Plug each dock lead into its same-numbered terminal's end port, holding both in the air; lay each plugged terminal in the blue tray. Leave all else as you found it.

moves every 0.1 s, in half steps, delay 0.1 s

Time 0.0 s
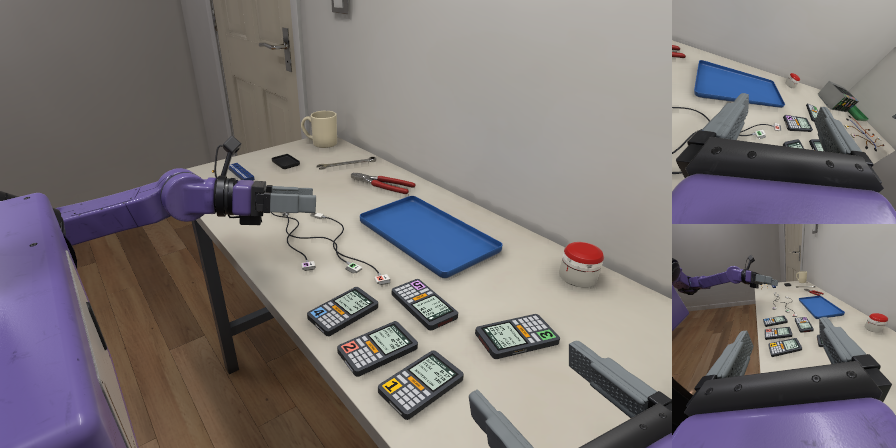C530 R539583321466511594592484535094e507575202 L488593430599513507511467406094e352599411

hold
Le496482507
Le491460516
Le489440523
Le491436523
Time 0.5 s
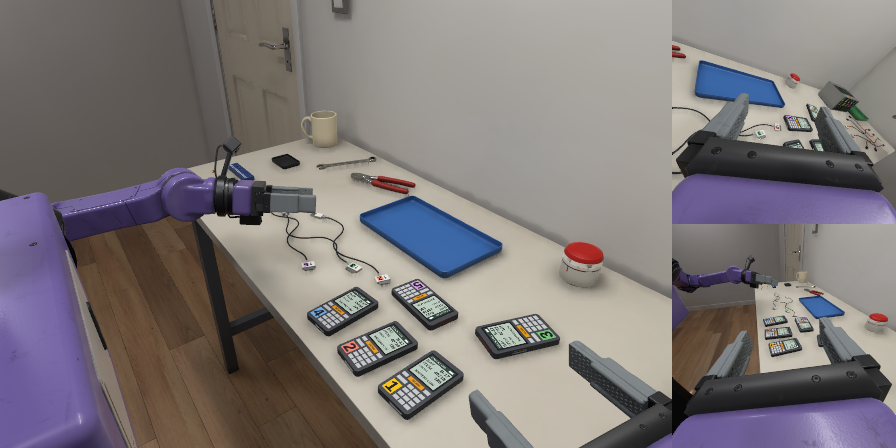C530 R539583321466511594592484535094e507575202 L488593430599513507511467406094e351596412

Le495442520
Le498452515
L500500500500500500482e500464512
R500502507498500499500 L505502496501500503500e503478511
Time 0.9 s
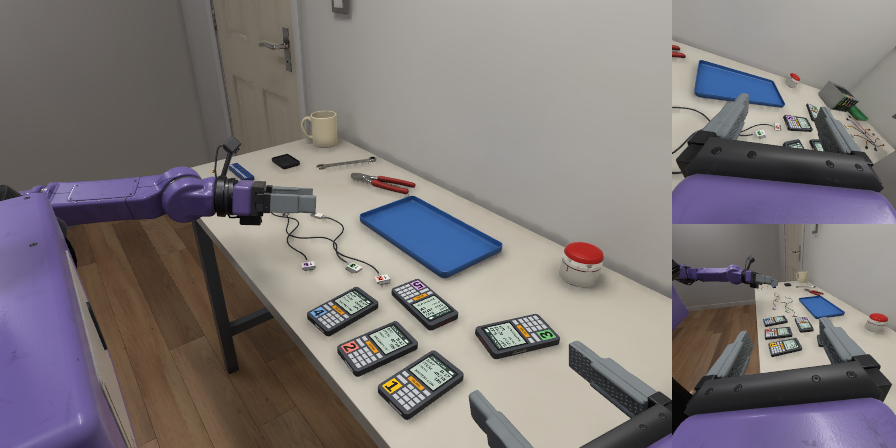C530 R539583321466511594592484535094e507575202 L488593430599513507511467406094e350586416

R503508518496498500500 L511508490502500508500
R505518542489496498500 L529516478503498518500
R509530568482492499500 L551526468507496527500
R511538588478490499500 L568532452508494535500
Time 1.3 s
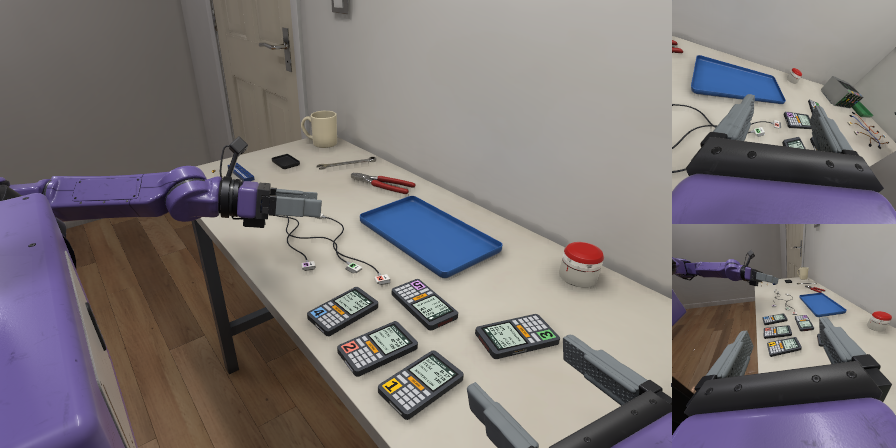C530 R539585326465515592592485537094e510571204 L491595427598520508514469406076e352583419

R515544597476488498500 L572536440509492540500
R516546600474488496500 L569536427508490542500e656326578
R516548607473488495500 L558536397508488546500e690318548
R516550616471486494500 L548542363505486551500
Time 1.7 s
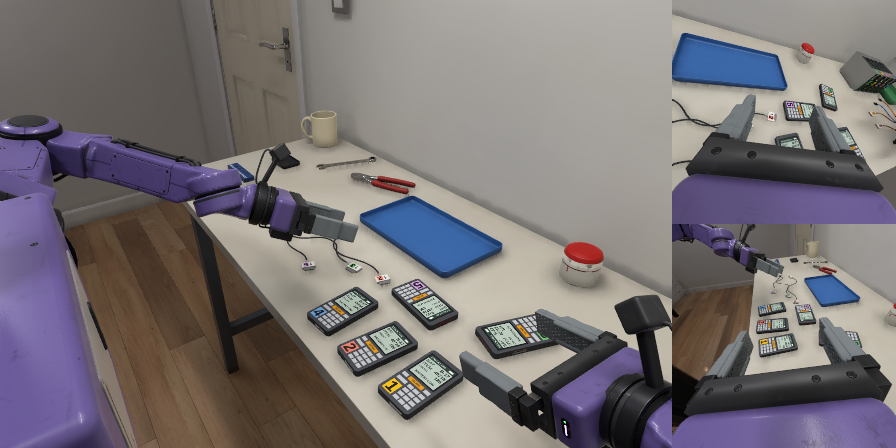C530 R542593343458529586588490547094e525555222 L504601416589542514525479405076e373565434

R517554626470484492500 L519544344503486555500
R516558630468484491500 L488548342502484557500
R517552621471484490500 L475550360501484554500
R512544607476486490500 L482554385499484548500
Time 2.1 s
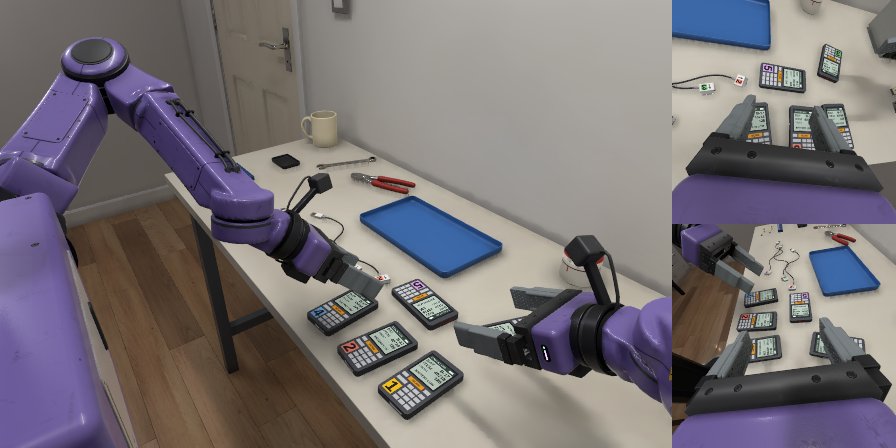C530 R545603365451547574582497557094e535547251 L507609389569569523539491408076e410537432

R511534580482490492500 L497554417497488537500
R507524555487494495500 L505550445496492526500
R505512531 L506540471
R499504513497500498500 L501528487
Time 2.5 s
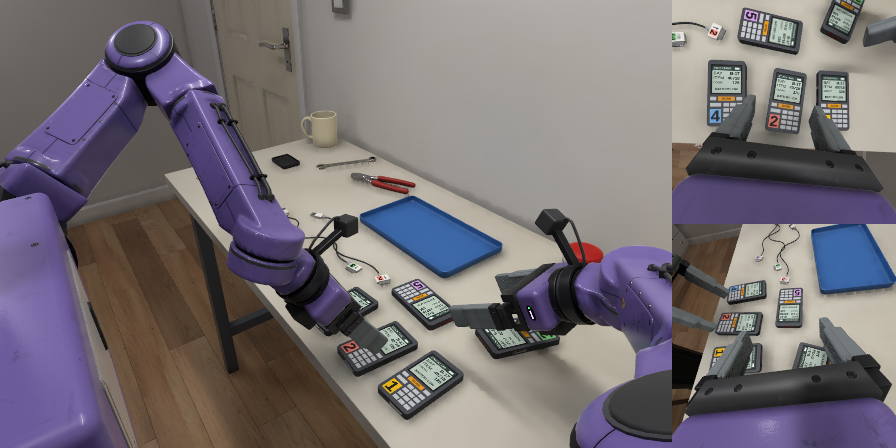C530 R547609379448556564578500563094e536549274 L506619375550582527547500412076e434532420

L500516496499500502500
R500498500 L500508500
hold
hold
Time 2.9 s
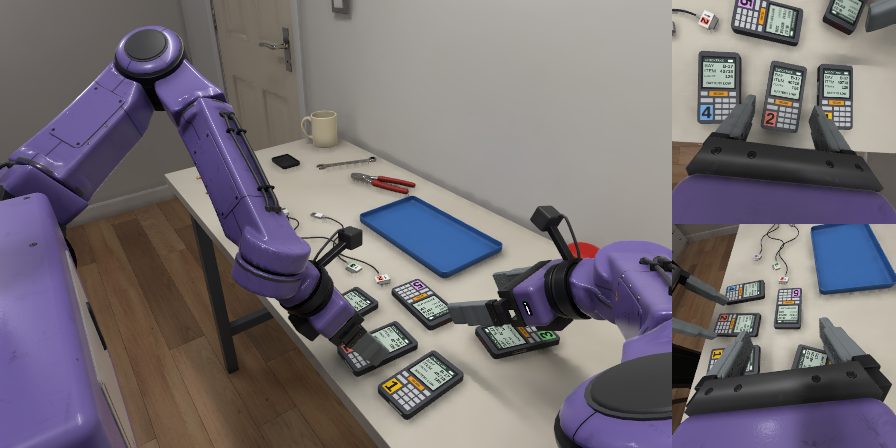C530 R547609380449557564578500563094e535549276 L506622374549583526547500412076e437533419

hold
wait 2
L500504500
L502512501
L503522502
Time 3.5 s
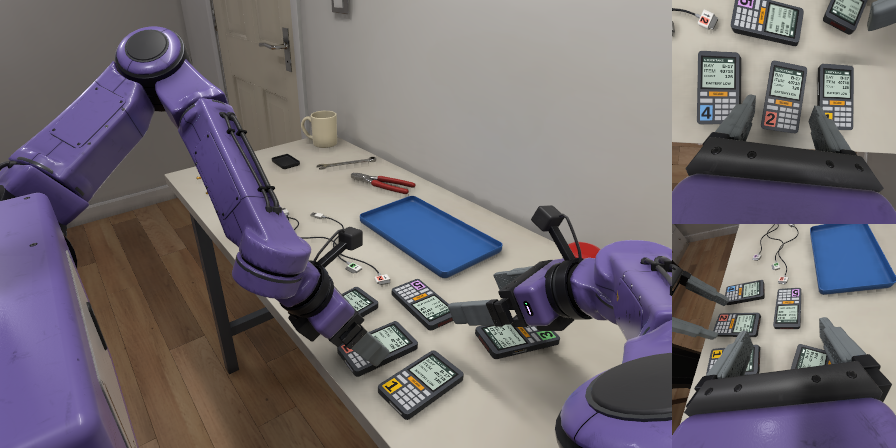C530 R547609380449557564578500563094e536549276 L506622374549583526547500412076e437534419

L505530503
L505528503
L503522502
hold
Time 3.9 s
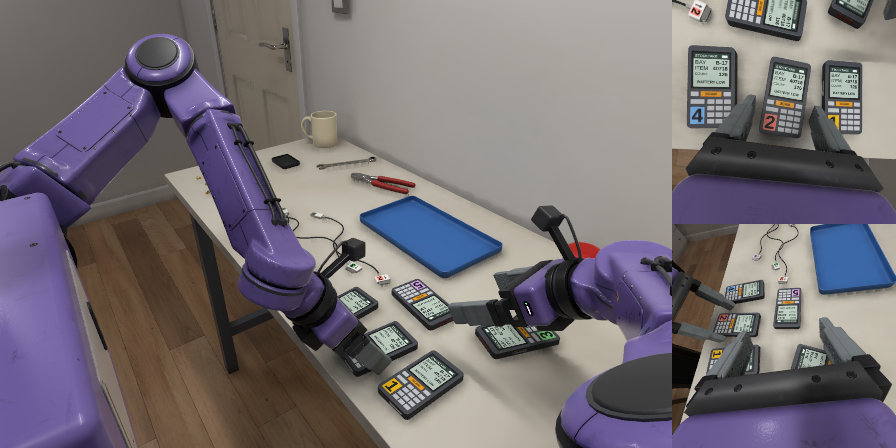C530 R547609380449557564578500563094e535549276 L507627375549583526547500412076e440536419

hold
L500500500
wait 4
R500500500500500500486 L500500500500502500460
L500500500500502500460
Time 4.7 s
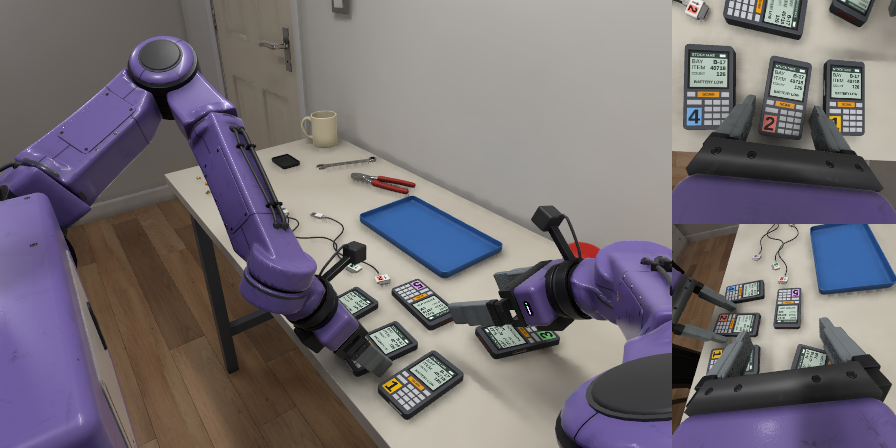C530 R547609380449557564578500563094e536549276 L507628375549583526547500412076e440537419

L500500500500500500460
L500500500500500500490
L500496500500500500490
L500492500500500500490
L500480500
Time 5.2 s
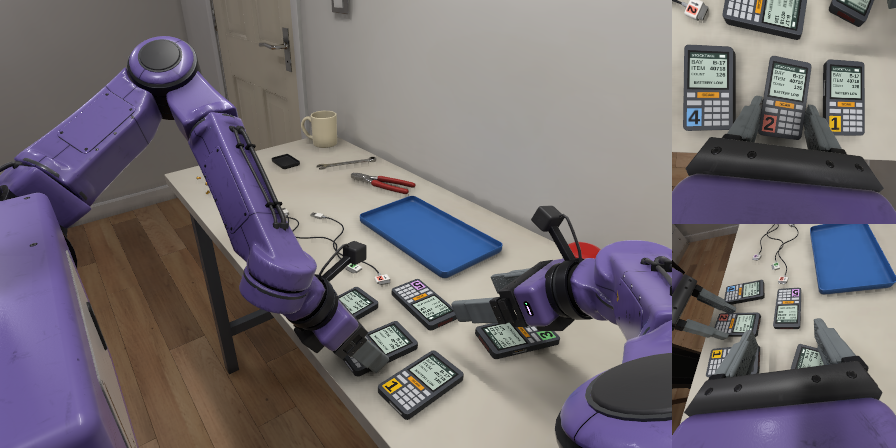C530 R547609380449557564578500563080e536549276 L507628375549583526547500412059e440537419

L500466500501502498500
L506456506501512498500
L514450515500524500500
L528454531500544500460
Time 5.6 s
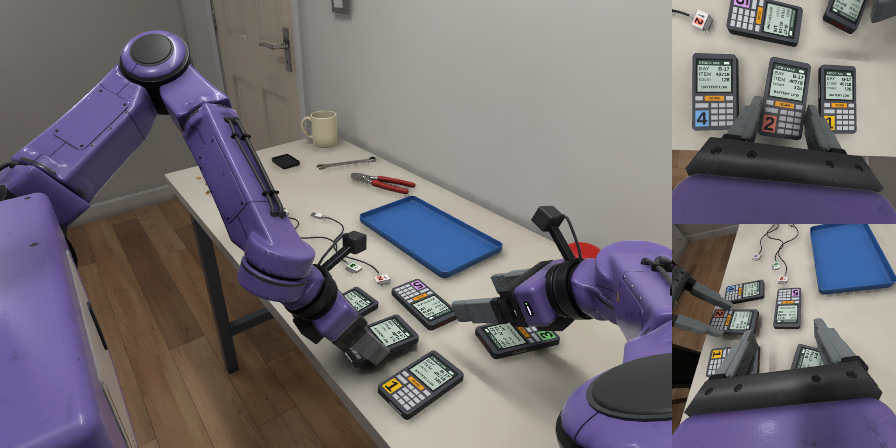C530 R547609380449557564578500563080e536549276 L508623375550583525545500411060e437534420

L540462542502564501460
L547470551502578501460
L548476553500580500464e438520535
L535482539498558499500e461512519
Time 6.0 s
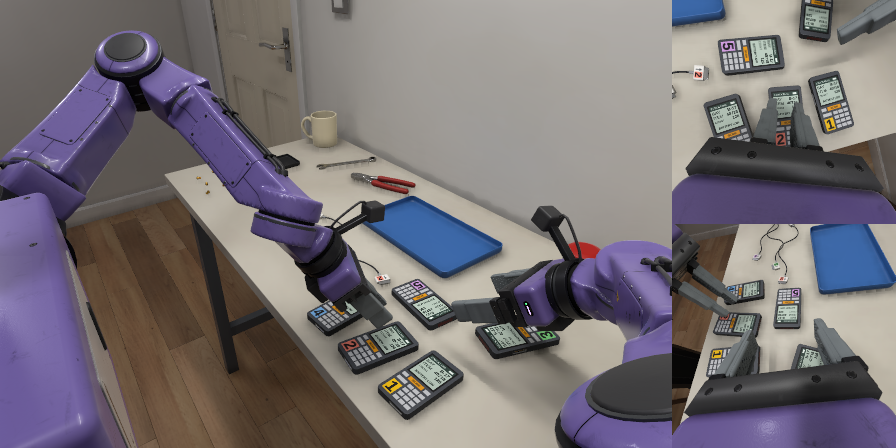C530 R547609380449557564578500563080e536549276 L514616382555583507511501401020e425536427

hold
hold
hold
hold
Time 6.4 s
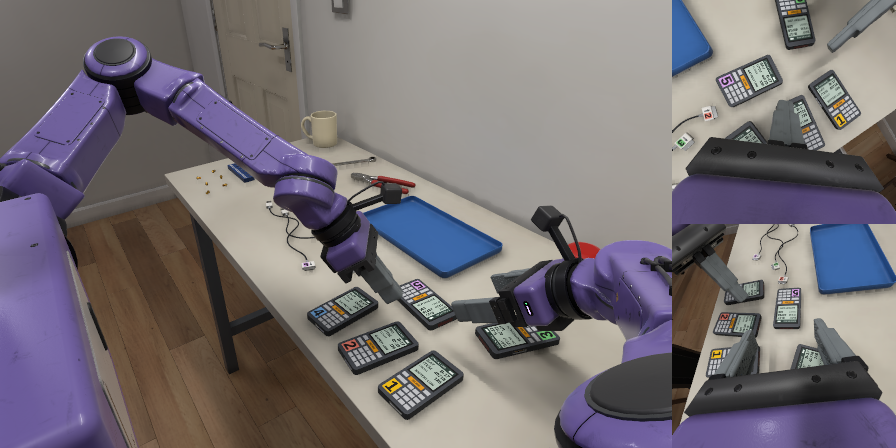C530 R547609380449557564578500563080e535549276 L518613387555583492486500401000e420537429

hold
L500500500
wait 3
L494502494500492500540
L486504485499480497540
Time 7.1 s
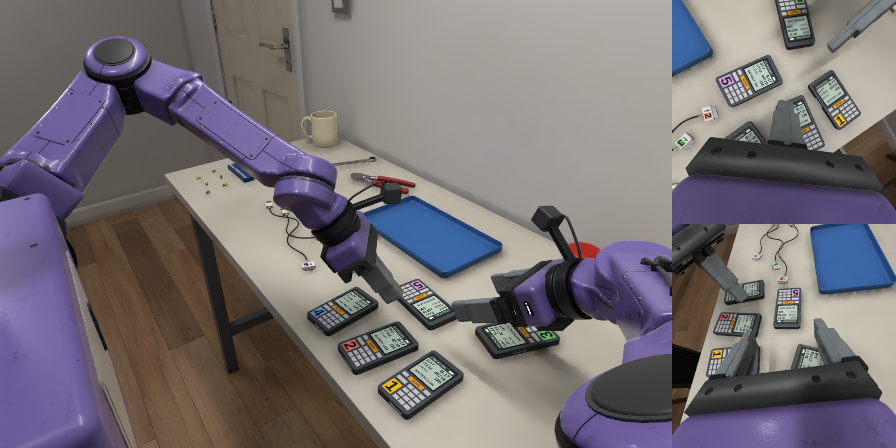C530 R547609380449557564578500563080e535549276 L518613387555583492486500401000e420537429

L472508472500462496540
L460510461500446493540
L454516452501436491536
L454522452502436489500
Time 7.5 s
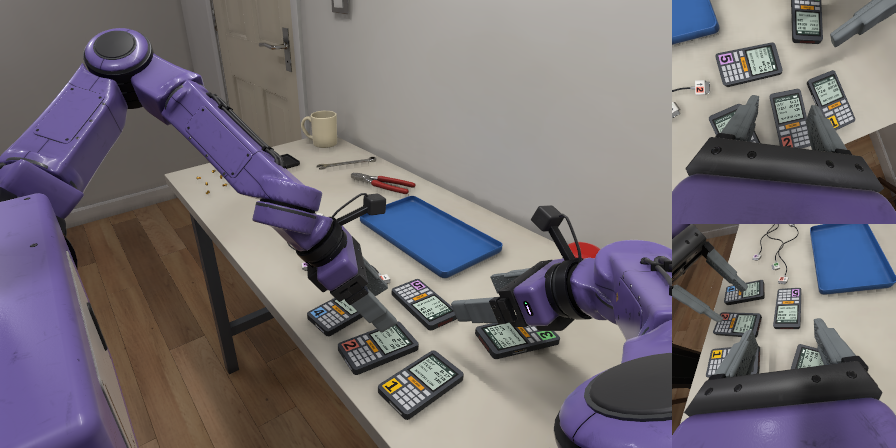C530 R547609380449557564578500563080e535549276 L513615381558582506511500401076e422534427

L462528462502448492500
L473528475501464494500
L486524487501480498500
L493518496
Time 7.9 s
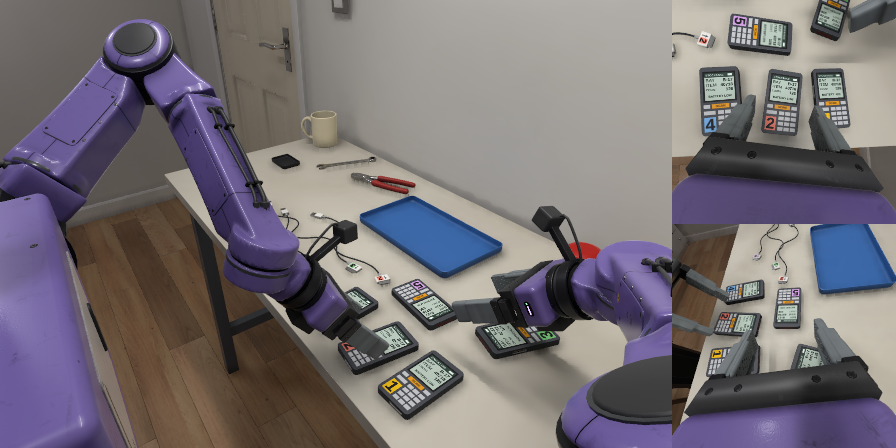C530 R547609380449557564578500563080e535549276 L507620375557579525540500408076e434531420

L498510499
hold
L500502500
hold
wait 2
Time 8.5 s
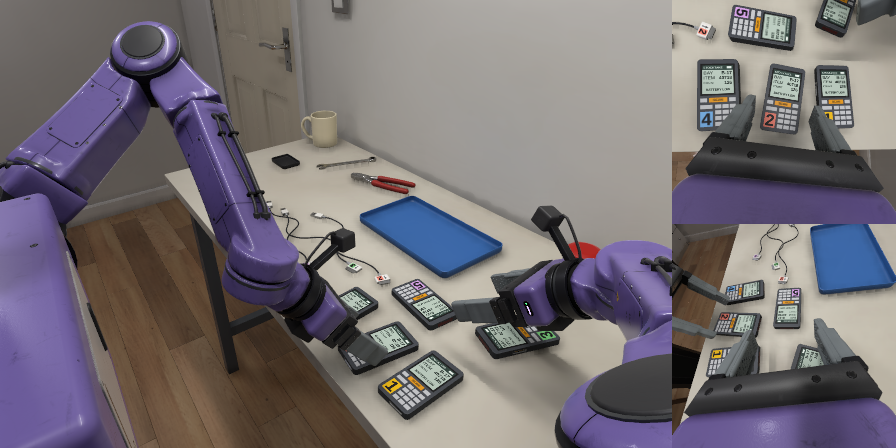C530 R547609380449557564578500563080e535549276 L506622375556579526542500409076e436532418

hold
L500504500
L502512501
L503522502
L505528503
L505526503
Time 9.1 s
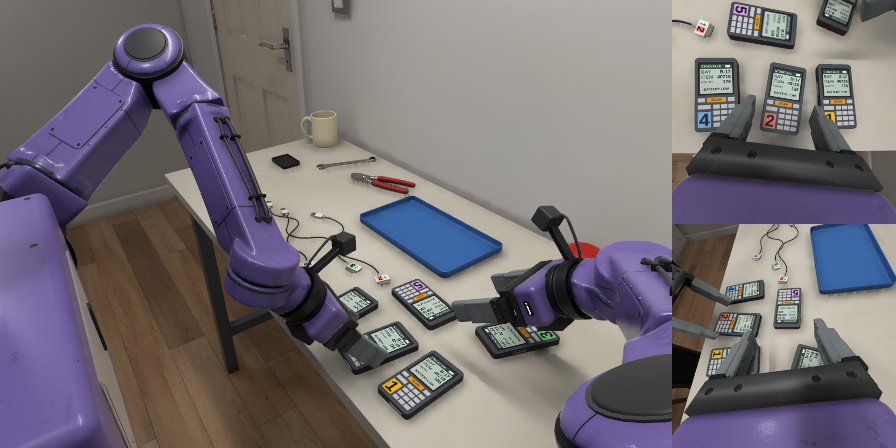C530 R547609380449557564578500563080e535549276 L507624375556579526542500409076e437533418

L503520502
L501512503
hold
hold
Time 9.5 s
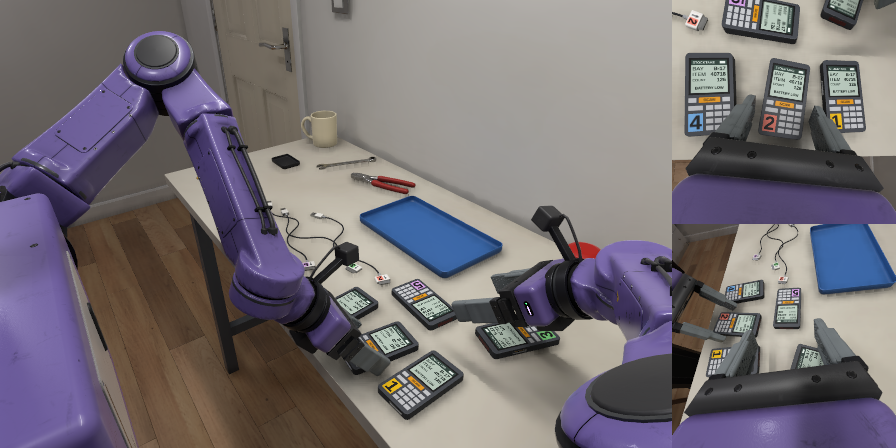C530 R547609380449557564578500563080e535549276 L507628375556579526542500409076e440535418

hold
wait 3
L500500500500500500460
L500500500500500500460
L500500500500500500460
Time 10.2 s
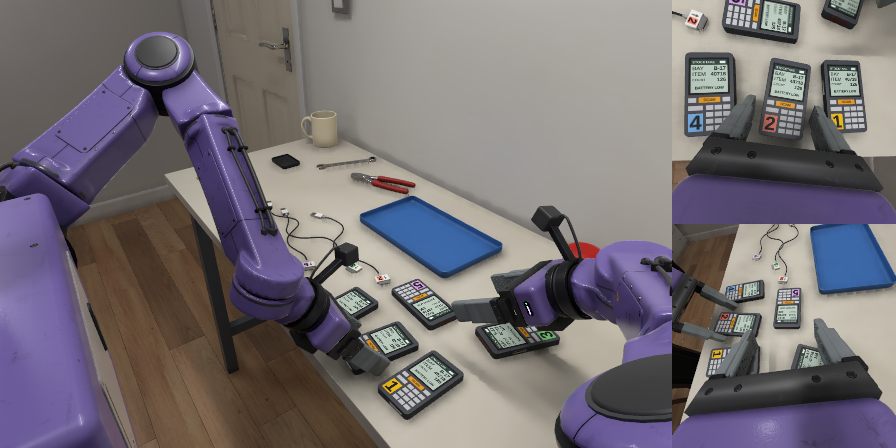C530 R547609380449557564578500563080e535549276 L507628376556579526542500409062e440535418

L498500499500500500490
L498496499500500500490
L498490499500500500490
L502478501500502500500
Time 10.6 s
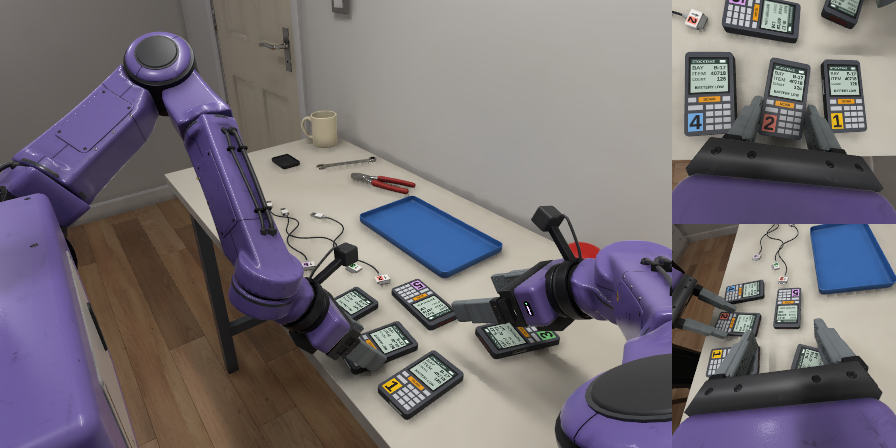C530 R547609380449557564578500563080e535549276 L507628375556579526542500409059e439535418

L503466502
R503500495 L507456511500512500500
R509500489 L512450523500526500500
R516500481 L521452543500546500500
